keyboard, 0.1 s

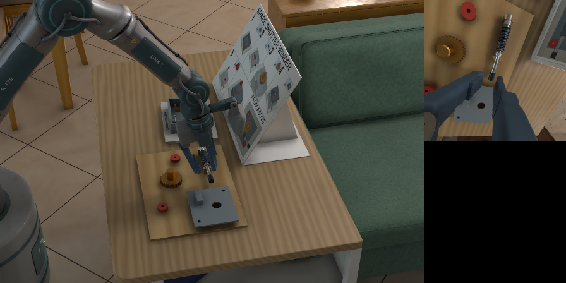R -23 1165 1401, 17 98 4, 97 -18 19, 25. Base. Camera 1239, -1 61 79, 100 2 0

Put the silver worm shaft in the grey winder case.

> d2 f6 s1
